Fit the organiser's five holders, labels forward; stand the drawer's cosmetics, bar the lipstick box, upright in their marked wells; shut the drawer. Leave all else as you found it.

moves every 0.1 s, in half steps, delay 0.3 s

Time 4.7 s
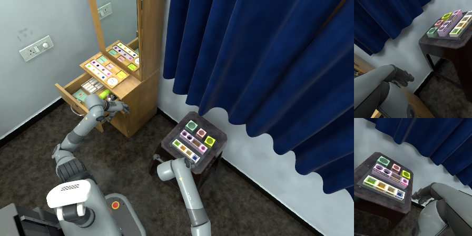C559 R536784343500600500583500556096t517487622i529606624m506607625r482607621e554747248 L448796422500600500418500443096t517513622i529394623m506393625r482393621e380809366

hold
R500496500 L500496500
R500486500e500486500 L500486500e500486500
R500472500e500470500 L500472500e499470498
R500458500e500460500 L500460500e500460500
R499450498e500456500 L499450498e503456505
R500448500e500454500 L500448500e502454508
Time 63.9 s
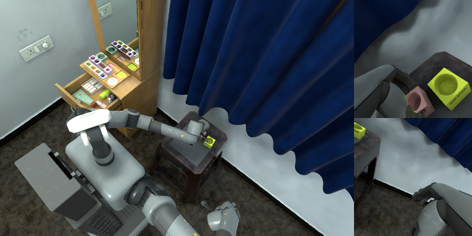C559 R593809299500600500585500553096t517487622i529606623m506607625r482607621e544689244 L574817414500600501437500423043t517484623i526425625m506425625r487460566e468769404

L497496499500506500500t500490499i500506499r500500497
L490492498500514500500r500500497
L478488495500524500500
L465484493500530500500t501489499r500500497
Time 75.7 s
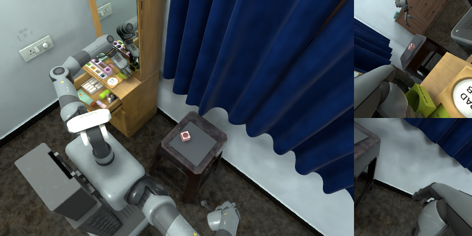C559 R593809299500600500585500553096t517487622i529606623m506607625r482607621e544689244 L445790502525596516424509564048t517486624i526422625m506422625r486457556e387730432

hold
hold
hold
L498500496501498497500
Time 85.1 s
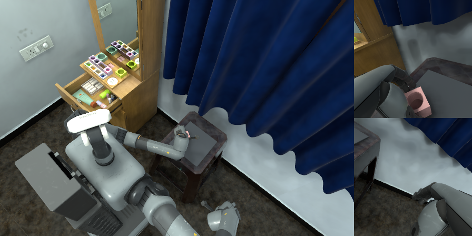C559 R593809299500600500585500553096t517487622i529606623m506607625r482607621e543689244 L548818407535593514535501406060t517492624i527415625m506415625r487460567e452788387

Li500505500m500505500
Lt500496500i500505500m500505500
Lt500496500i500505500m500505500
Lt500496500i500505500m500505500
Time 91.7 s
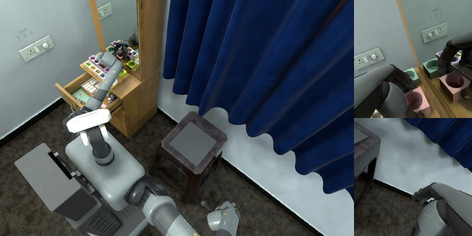C559 R593809299500600500585500553096t517487622i529606623m506607625r482607621e544689244 L420795522521593529578502437042t517484623i526426625m506426625r486457556e407782410

Lt501492499i500504499m500504499
Lt500497500i500501500m500501500
Lt500501500i500499500m500499500
Lt500501500i500499500m500499500
Lt500502500i500498500m500498500
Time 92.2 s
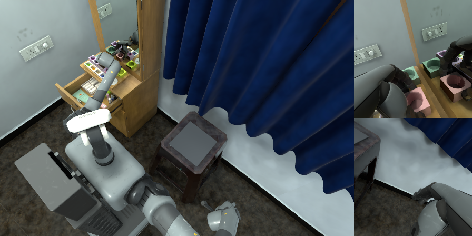C559 R593809299500600500585500553096t517487622i529606623m506607625r482607621e544689244 L419796522524593529578500437042t517484623i526426625m506426625r486457556e407783409

Lt500502500i500497500m500498500
Lt500505500i501494500m500493500r500501502
Lt500503500m500494500r500501505
Lt500501500r500503506
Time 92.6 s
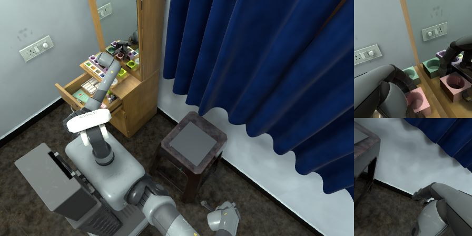C559 R593809299500600500585500553096t517487622i529606623m506607625r482607621e544689243 L419796522524593529578500437046t517486624i526424625m506424625r486457556e407783409

Lr500502506
L497496499r500501505
L495482498r500500504
L492466497500502500500
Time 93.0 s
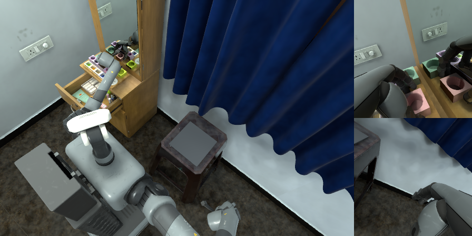C559 R593809299500600500585500553096t517487622i529606623m506607625r482607621e544689243 L419796522524593529578500437054t517489624i527418625m506419625r487460562e407783409

L488458493502512504500
L480458487505522506500
L468466480507528510500
L461478470507532510500
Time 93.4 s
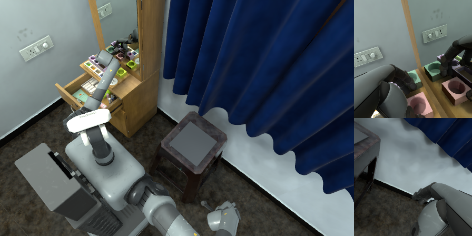C559 R593809299500600500585500553096t517487622i529606623m506607625r482607621e544689243 L418790522524593529575501434054t517489624i527418625m506418625r487460566e406782410

L456488464507534510500
L452496461508534512500e437504444
L449502460510534511500
L447506461509534509500
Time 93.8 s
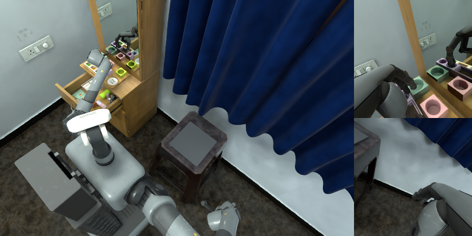C559 R593809299500600500585500553096t517487622i529606623m506607625r482607621e544689244 L411784517524593528560509421054t517489624i527418625m506418625r487460566e398783405

L447512459507534510500
L447514459507534510500
L444516458507534510500
L444518458507534510500
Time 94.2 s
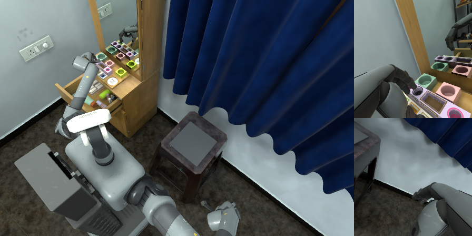C559 R593809299500600500585500553096t517487622i529606623m506607625r482607621e544689244 L399786507523593528534519408054t517489624i527418625m506418625r487460566e382783389

L444518458508534512500
L444520458508534512500
L446520458507534510500
L446520458507534510500
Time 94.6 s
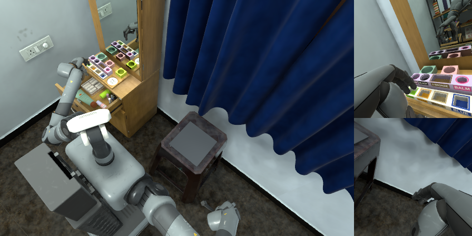C559 R593809299500600500585500553096t517487622i529606623m506607625r482607621e544689244 L386790498523593527507526404054t517489624i527418625m506418625r487460566e372778375

L443522457509534509500
L443524457509534509500
L445526456507536510500
L444526454508536512500
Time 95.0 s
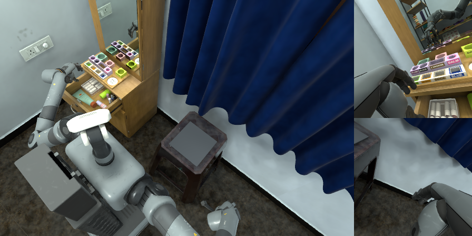C559 R593809299500600500585500553096t517487622i529606623m506607625r482607621e544689243 L374794488522594527480532407054t517489624i527418625m506418625r487460566e363771365

L446528453508534512500
L448530452507532510500
L456528459506528508500
L466524468505522506500
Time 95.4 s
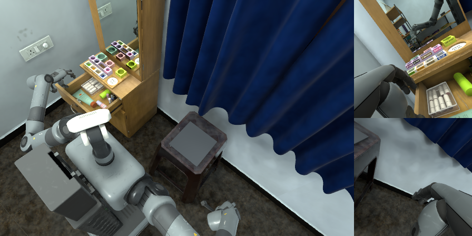C559 R593809299500600500585500553096t517487622i529606623m506607625r482607621e544689244 L362800478522594527455534418054t517489624i527418625m506418625r487460566e361767361

L482514482
L495504494
hold
L500500500
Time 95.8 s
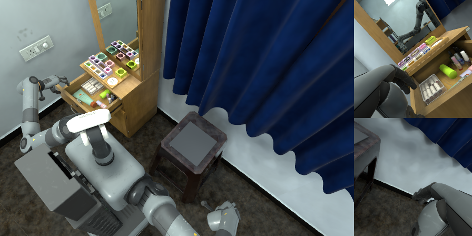C559 R593809299500600500585500553096t517487622i529606623m506607625r482607621e544689244 L354805471522594528441535427054t517489624i527418625m506418625r487460566e361767360

L500504500t500497500i500503500m500503500
L500520500t500495500i500505500m500505500
L499538498t500495500m500505500
L499546498t500499500i500501500m500501500
L499546498t500495500i500502500m500503500r500500499
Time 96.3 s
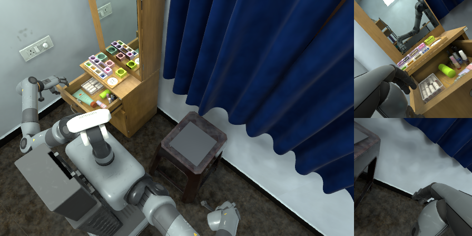C559 R593809299500600500585500553096t517487622i529606623m506607625r482607621e544689243 L354805471522594527441535427054t517488624i527419625m506418625r487460566e361767360

L498538496t499500500i500501500m500501500r500500501
L496528493499500503500t500496500i500503500m500503500r500499500
L493514490t499500500i500501500m500501500r500500501
L489504487t500499500m500500499
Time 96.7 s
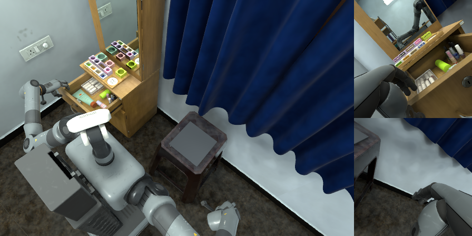C559 R593809299500600500585500553096t517487622i529606623m506607625r482607621e544689243 L354814470522594527441535427045t517484624i526423625m506422625r487460566e363770361

L489500487t500501500m500499500
L488500486
L488500484
L484500481m500505499
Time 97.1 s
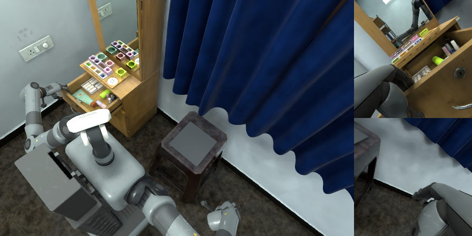C559 R593809299500600500585500553096t517487622i529606623m506607625r482607621e544689243 L353818468521594527441534427042t517482624i526423625m506423625r487460567e364771361

R500500500 L479500475i499507499
L476500469500498500500i499510499m500510498
R500498500 L473498469i499513499m500511498
R498498501 L473498469i499514499m500513497
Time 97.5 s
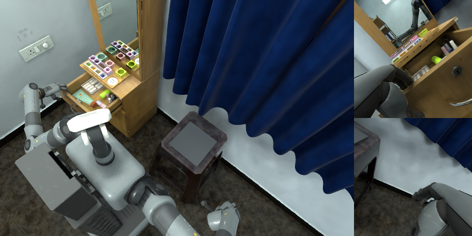C559 R593809299500600500585500553096t517487622i529606623m506607625r482607621e543689243 L352818467521594527440534427050t517483624i527416625m506417626r487460567e364771360

L474500470i499514499m500513497
R499500498 L477500471i499515498m500513496
L478500473i499514498m500513497
L480500477i499514498m500513496
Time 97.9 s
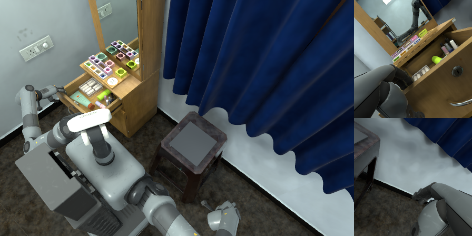C559 R593809299500600500585500553096t517487622i529606623m506607625r482607621e544689243 L348818463521594527441534427048t517483624i527418625m506418626r487460567e364770357

L481500480500500500500i499513498m500512497
R498500496 L485500483m500512497
Li499512498m500511497
L491500491
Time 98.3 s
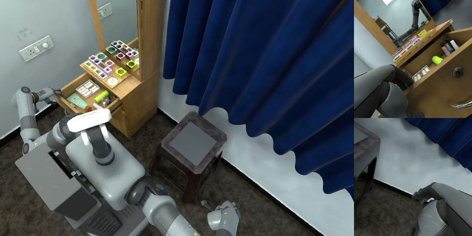C559 R593809299500600500585500553096t517487622i529606623m506607625r482607621e544689244 L345818459521594527441535427044t517483624i526423625m506423625r487460567e364770355

L500500500e495494498
L506498508
L507490510i499508498
L506478508i500504499m500504498
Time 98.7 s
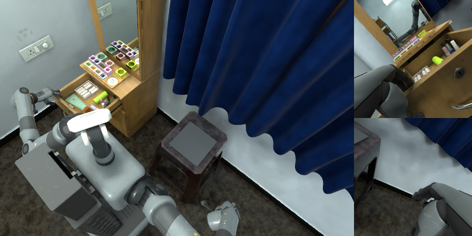C559 R593809299500600500585500553096t517487622i529606623m506607625r482607621e544689244 L345818458521594527441535427041t517483624i526426624m506425624r487460567e363769355

R501500497 L505460506i500501500m500501499
L505448502498500501500i500499500m500498500
L519448497492502506500i501494501m500494502
L538456495486502512500i501492501m500493502
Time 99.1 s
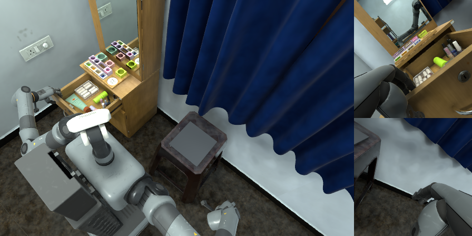C559 R593809299500600500585500553096t517487622i529606623m506607625r482607621e544689244 L346815460521594527441534427034t517483624i525433623m506433622r487460567e362768354

L550462493482500513500m500494502
L554464491479500517500i500496501m500496501e494488487
L553464490479500517500e499500498
L547466492481498516500e503506505
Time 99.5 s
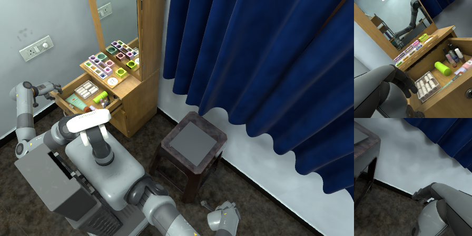C559 R593809299500600500585500553096t517487622i529606623m506607625r482607621e544689244 L351805459515597520439525425040t517483624i526427624m506427624r487460567e359762350

R499498503 L537472493482498513500e498500510
L528480493487500509500
R500500500 L516490497
L504496500498500501500
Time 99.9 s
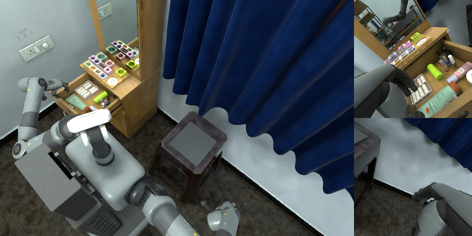C559 R593809299500600500585500553096t517487622i529606623m506607625r482607621e543689243 L362797457503600505438506422042t517483624i526424625m506424624r487460567e359763351

hold
hold
L506512513497500499500t500502500i500497500m500498500
L512528525494500496500t500508500i501492500m500492500
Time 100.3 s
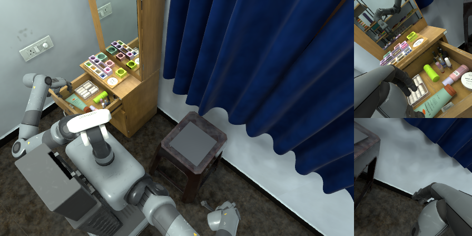C559 R593809299500600500585500553096t517487622i529606623m506607625r482607621e543689244 L365795456500600501438500422042t517483624i526424625m506424624r487460567e358762352

L519546539488500490500t500510500i501489500m500489500
L522562549484498486500
L526574549480498483500
L531582540478498482500t500502500
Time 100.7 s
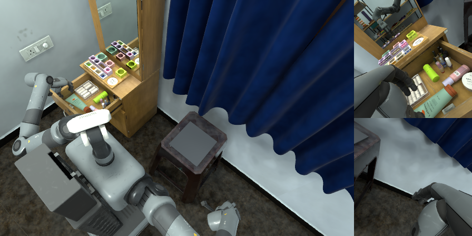C559 R593809299500600500585500553096t517487622i529606623m506607625r482607621e544689244 L366799459502600497438499422051t517487624i527419625m506420624r487460567e358763358

L528584522481498485500
L525580501488498488500
L521562483492500493500
L515540477496500497500
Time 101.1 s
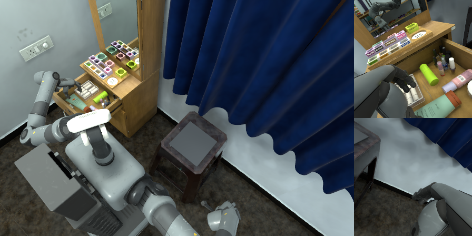C559 R593809299500600500585500553096t517487622i529606623m506607625r482607621e543689244 L372814468514598483438495421063t517493624i527413625m506413624r487460567e360766370

L508520485
hold
L500500500500500500500
hold
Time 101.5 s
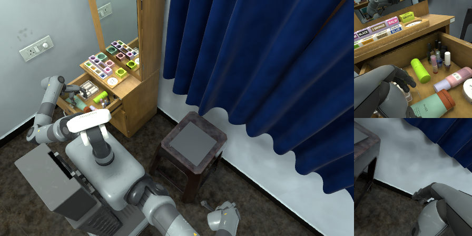C559 R593809299500600500585500553096t517487622i529606623m506607625r482607621e543689244 L377828465520595476438493422064t517494624i527413625m506413624r487460567e363770372

L502500499
L505510496
L505522491497500499500
L505528491
L506528490
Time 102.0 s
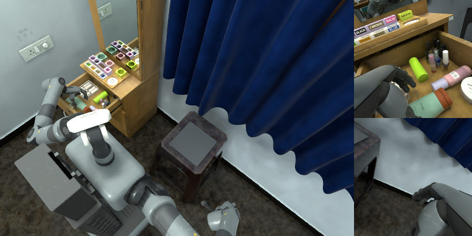C559 R593809299500600500585500553096t517487622i529606623m506607625r482607621e543689244 L377828465520595476438493421064t517494624i527413625m506413624r487460567e363771372

L505524493
L505520496
L503512496500502500500
hold
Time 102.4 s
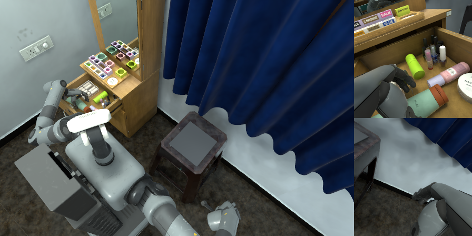C559 R593809299500600500585500553096t517487622i529606623m506607625r482607621e543689244 L379834462520595475438493422064t517494624i527413625m506413624r487460567e365772371

hold
Lt500497500i500502500m500503500
Lt500495500i500504500m500505500
Li500504500
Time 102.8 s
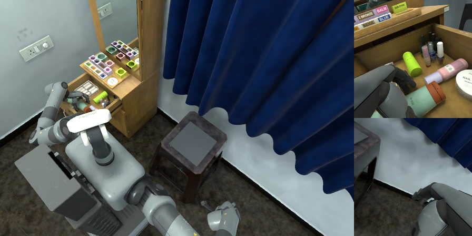C559 R593809299500600500585500553096t517487622i529606623m506607625r482607621e543689244 L379837462520595475438493422064t517493624i527413625m506413624r487460567e365773371

Lt500495500i500504500m500505500
Lt500496500i500505500m500505500
Lt500496500m500505500
Lt500496500i500505500m500505500
Lt500496500i500505500m500505500
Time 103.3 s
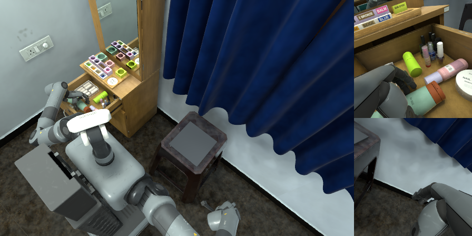C559 R593809299500600500585500553096t517487622i529606623m506607625r482607621e543689244 L379837462520595475438493422054t517489624i527418625m506419624r487460567e365773371

Lt500496500i500505500m500505500
Lt500501500i499505500m500499500
Lt500496500i500502500m500501500
Lt501488499i500504499m500504499r500500497
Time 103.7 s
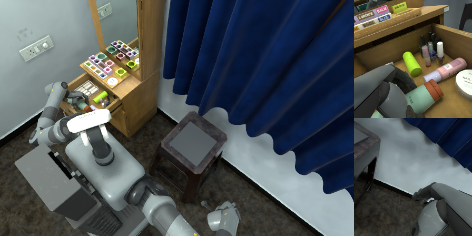C559 R593809299500600500585500553096t517487622i529606623m506607625r482607621e543689244 L379836462520595475438493422046t517486624i526423625m506423624r487460567e365773371

Lt502480497i500507499m500509498
Li499508498r500500497
Lt501480496i499511498m500511497r500500497
Lr500500497
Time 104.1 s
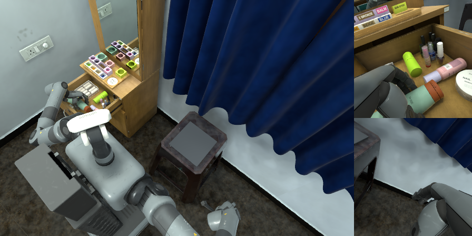C559 R593809299500600500585500553096t517487622i529606623m506607625r482607621e543689244 L379836462520595475438493422044t517485624i526424625m506424625r487460566e365773371

L500498500r500500497
L503488501r500500497
L506478499
L511470499t503481496r500499497
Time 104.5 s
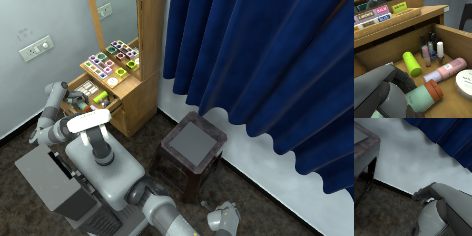C559 R593809299500600500585500553096t517487622i529606623m506607625r482607621e543689244 L379837462520595475438493422042t516483624i526425625m506425624r487460562e365773371

L511464499
L513452500504500503500
L518440500504502505500r500499499
L523422497508502507500
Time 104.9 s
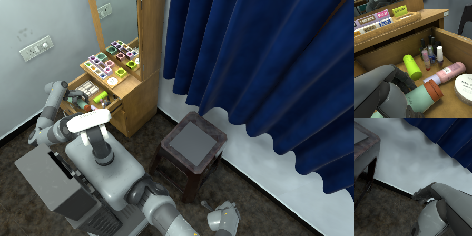C559 R593809299500600500585500553096t517487622i529606623m506607625r482607621e543689244 L381832462520595475438493422042t516484624i526425625m506425624r487459558e364772369

L528408498513504509500
L529400499516504510500
L528398502518506514500
L524400508522508518500
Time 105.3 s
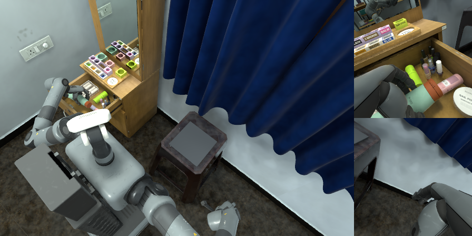C559 R593809299500600500585500553096t517487622i529606623m506607625r482607621e543689244 L385817462516597480437494422042t517484623i526426624m506425624r487458557e361768365

L521406516525508519500
L518416522528508520500
L512428530530508521500
L510438538530508521500
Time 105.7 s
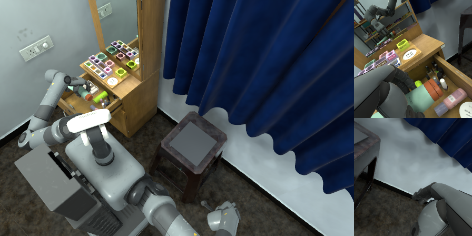C559 R593809299500600500585500553096t517487622i529606623m506607625r482607621e543689244 L390795464503600495434498425042t517484623i526426624m506425624r487458557e358764364

L510446544528510522500
L509454549528510522500
L509460554528508522500
L509464558530508521500
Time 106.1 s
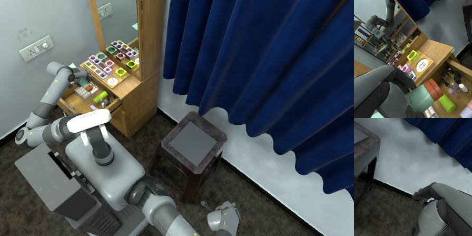C559 R593809299500600500585500553096t517487622i529606623m506607625r482607621e543689244 L392780472488598517429503430042t517484623i526426624m506425624r487458557e356761368

L510470562530508521500
L512476565530508521500t501480497m500509498r500499499
L513480567530510521500
L514486569528510522500
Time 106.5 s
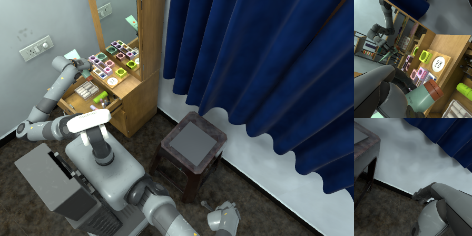C559 R593809299500600500585500553096t517487622i529606623m506607625r482607621e543689244 L394772485474589538424506436042t517484623i526426624m506425624r487458557e356759376

L516494573530508521500
L518502573530508521500
L518508573530508521500
L520516573530508521500
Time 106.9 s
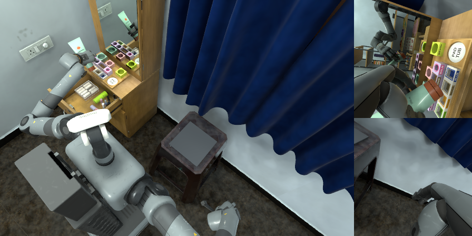C559 R593809299500600500585500553096t517487622i529606623m506607625r482607621e543689244 L396768499466576556419506442042t517484624i526426625m506425625r486457556e358759382

L519526571530508521500
L520534568530508521500
L520540564530510521500
L518544554528508520500
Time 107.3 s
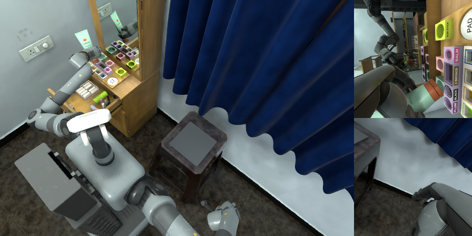C559 R593809299500600500585500553096t517487622i529606623m506607625r482607621e543689244 L400768516459555573415505448042t517484624i526425625m506425625r486457556e363762391

L512542543525508519500
L508534530520506514500
L502522517514504511500
L501510506
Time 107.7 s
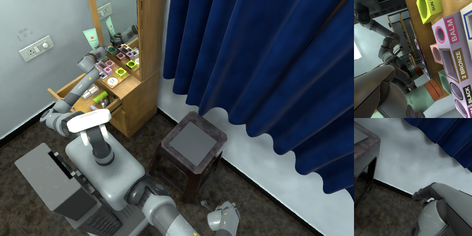C559 R593809299500600500585500553096t517487622i529606623m506607625r482607621e543689244 L404776531457529586411501455042t517484624i526425625m506425625r486457556e376774397

hold
hold
hold
L501502502504500507500
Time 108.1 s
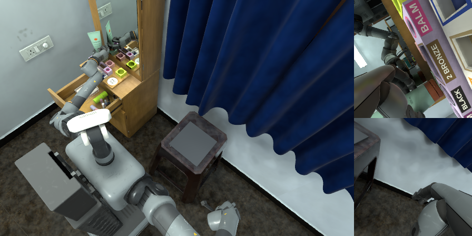C559 R593809299500600500585500553096t517487622i529606623m506607625r482607621e543689244 L405780535458518589409499458042t517484624i526425625m506425625r486457556e380777397

L504504503506500513500
L503508501504500509500
L502508499502500504500
L500508500t500480496
